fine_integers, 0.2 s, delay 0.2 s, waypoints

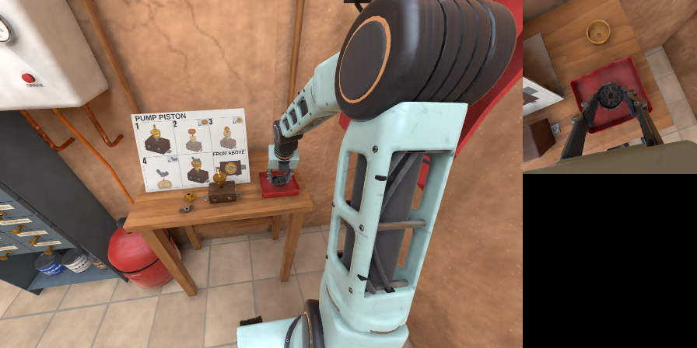R 547 -20 48, 34 -4 -94, -13 -99 0, 54. Base. Camera 4 124 557, 75 -10 -66, -13 -99 0
54698,-2031,4842,30653,-1998,5381,5432,0,0,0

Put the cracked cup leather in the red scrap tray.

54720,-2058,3376,30688,-1769,5430,4475,-28,-25,0
